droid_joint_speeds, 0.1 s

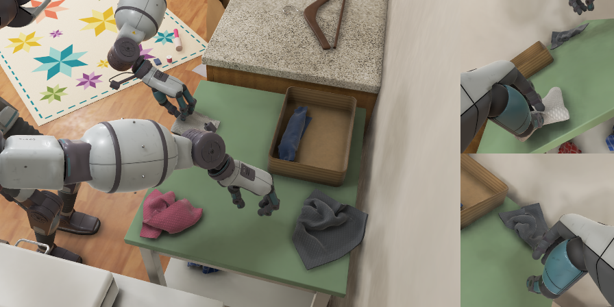R joints 137 39 -124 88 -107 41 -124, 901 -210 121, 0 0 -100, 100 9 0, 34, tips 21 31 153, 30 85 154, 6 85 154. L joints 121 50 -117 139 16 -78 103, 604 109 71, 27 -2 -96, -96 5 -27, 2, tips 19 -48 152, 31 -69 154, 6 -73 154. Torso joints 407. Camera 1004 -855 1079, -16 63 -76, 97 23 -1

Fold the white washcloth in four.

[0.00, 0.00, 0.00, 0.00, 0.00, 0.00, 0.00, 0.72, 0.000, 0.000, 0.000, 0.000, 0.000, 0.000, 0.000, 0.000, 0.000, 0.12, 0.05, 0.12, 0.16, 0.45, -0.05, -0.12, 1.00, 0.000, 0.000, 0.000, 0.000, 0.000, 0.000, 0.000, 0.000, 0.000, 0.000]
